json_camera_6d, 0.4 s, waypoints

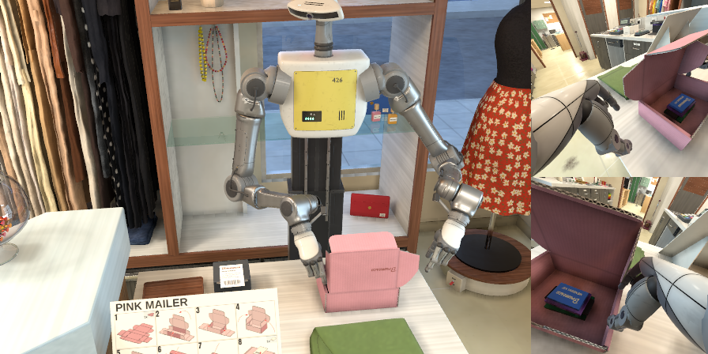R 184 309 1660, 36 82 44, 2 47 -88, 37, tips 12 13 134, 16 86 135, 6 47 80, -11 43 72. L 512 264 1643, -40 78 48, 26 -41 87, 42, tips 12 -11 134, 16 -91 135, 7 -47 80, -11 -44 72. Base. Camera 1118, -3 -89 -45
{"right": {"position": [0.184, 0.309, 1.660], "rotation": [0.932, -0.331, -0.150, 0.023, 0.466, -0.884], "gripper": 0.037, "thumb": [0.012, 0.013, 0.134], "index": [0.016, 0.086, 0.135], "middle": [0.006, 0.047, 0.080], "ring": [-0.011, 0.043, 0.072]}, "left": {"position": [0.512, 0.264, 1.643], "rotation": [-0.880, -0.473, 0.034, 0.255, -0.413, 0.874], "gripper": 0.042, "thumb": [0.012, -0.011, 0.134], "index": [0.016, -0.091, 0.135], "middle": [0.007, -0.047, 0.080], "ring": [-0.011, -0.044, 0.072]}, "base": [0.000, 0.000, 0.000]}

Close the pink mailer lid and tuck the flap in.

{"right": {"position": [0.184, 0.321, 1.666], "rotation": [0.933, -0.324, -0.158, 0.016, 0.474, -0.880], "gripper": 0.042, "thumb": [0.012, 0.013, 0.134], "index": [0.013, 0.097, 0.135], "middle": [0.006, 0.047, 0.079], "ring": [-0.011, 0.043, 0.072]}, "left": {"position": [0.525, 0.268, 1.613], "rotation": [-0.743, -0.632, 0.221, 0.507, -0.316, 0.802], "gripper": 0.042, "thumb": [0.012, -0.011, 0.134], "index": [0.016, -0.091, 0.135], "middle": [0.007, -0.047, 0.080], "ring": [-0.011, -0.044, 0.072]}, "base": [0.000, 0.000, 0.000]}
